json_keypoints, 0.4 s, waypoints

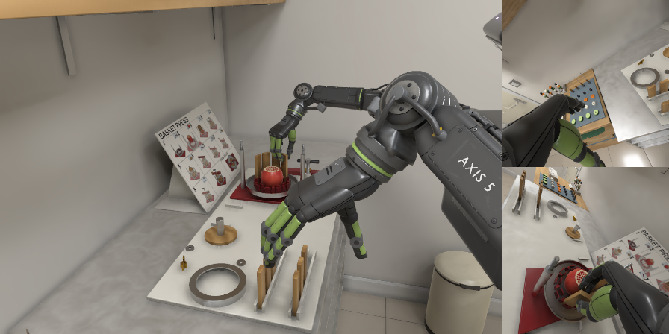R 464 -563 136, 0 4 -100, 76 65 2, 16, tips 15 31 124, 24 62 125, 7 62 125, -10 42 61, -21 40 56. L 405 246 318, 0 -1 -100, -100 -1 0, 96, tips 15 12 123, 21 -106 124, 4 -106 125, -13 -107 122, -28 -104 102. Base. Camera 436 693 626, 10 -92 -39, -99 -10 -4
{"right": {"points": [463.8, -567.1, 256.1, 450.0, -574.5, 135.8, 477.3, -551.2, 136.6], "thumb": [15.1, 31.3, 124.5], "index": [23.6, 62.4, 125.2], "middle": [6.6, 62.1, 124.8], "ring": [-9.8, 41.5, 61.4], "little": [-21.4, 39.6, 56.4]}, "left": {"points": [405.2, 246.9, 438.0, 346.7, 245.6, 318.3, 462.7, 246.6, 317.8], "thumb": [15.1, 12.0, 123.1], "index": [21.1, -105.6, 124.2], "middle": [4.0, -106.2, 125.3], "ring": [-12.5, -106.9, 121.5], "little": [-28.1, -104.4, 102.2]}, "base": [0.0, 0.0, 0.000]}

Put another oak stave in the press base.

{"right": {"points": [464.5, -540.9, 294.3, 448.1, -549.1, 173.9, 481.1, -523.9, 174.8], "thumb": [15.1, 28.3, 124.5], "index": [23.6, 65.4, 125.3], "middle": [6.6, 65.1, 124.8], "ring": [-9.8, 40.5, 66.0], "little": [-21.2, 39.3, 59.4]}, "left": {"points": [405.2, 247.1, 438.0, 346.7, 245.8, 318.3, 462.7, 246.8, 317.8]}}
